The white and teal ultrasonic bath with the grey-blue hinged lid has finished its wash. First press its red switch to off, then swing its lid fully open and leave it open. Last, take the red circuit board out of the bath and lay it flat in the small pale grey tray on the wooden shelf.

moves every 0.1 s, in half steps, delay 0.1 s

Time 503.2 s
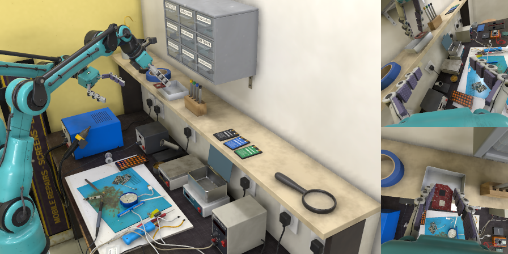C529 R468656623554580526543500410048e376623518 L413669625584536459451519415116e311613563

R545532517
R526536508
R512536503
R502530499
R499522498
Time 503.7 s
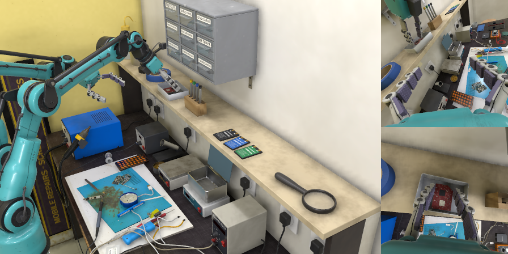C529 R474664626554580526543500410048e379626521 L413669625584536459451519415116e311613563

R498512496
hold
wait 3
R499498498500500500510
hold
hold
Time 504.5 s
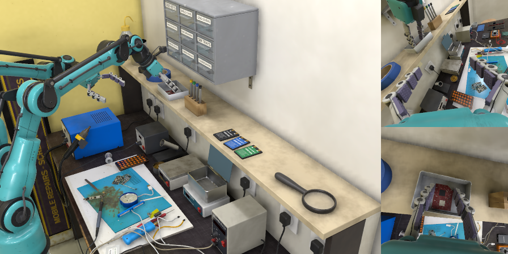C529 R474666625554580526543500410048e379626521 L413669625584536459451519415116e311613563

hold
R498494496
R493478494
R487460491
R471444485
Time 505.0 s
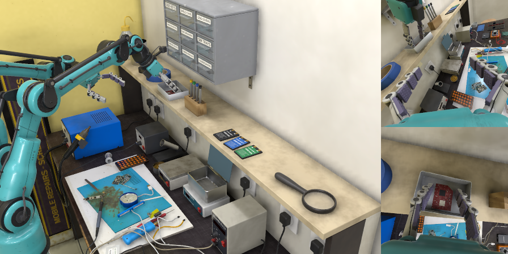C529 R473665626554580526543500410059e379626521 L413669625584536459451519415116e311613563

R454440477
R432442463
R417446452501498497521
R417454443506490493500
R423462443510482484500
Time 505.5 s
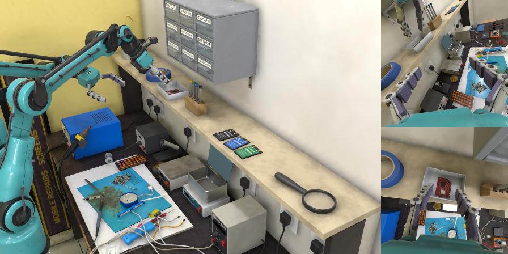C529 R464654621554580526543500410059e373621515 L413669625584536459451519415116e311613563

R438468441515474480500
R444470440516472477500
R449472442516470477500
R453476445514472478500
R461480454513478481500
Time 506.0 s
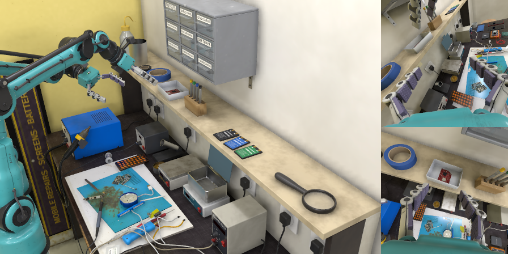C529 R450648609558569543558501418080e357613491 L413669625584536459451519415116e311613564

R471484465509484487500
R484488479505492491500
hold
hold
hold
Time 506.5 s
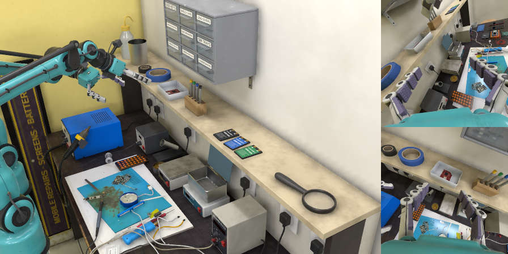C529 R444645603559560553567500426080e350613478 L413669625584536459451519415116e311613564

hold
hold
hold
hold
hold
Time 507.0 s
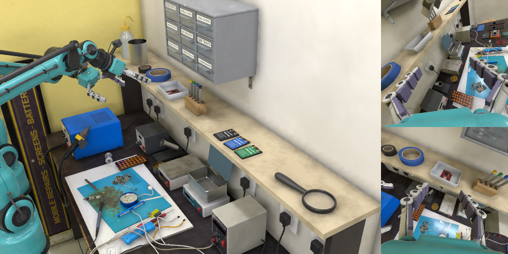C529 R444645603559560553567500426080e350613478 L413669625584536459451519415116e311613564

hold
hold
hold
hold
hold
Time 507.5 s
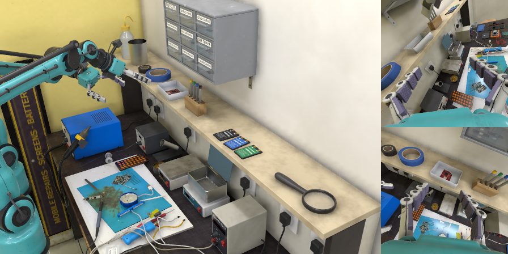C529 R444645603559560553567500426080e350613478 L413669625584536459451519415116e311613564

done
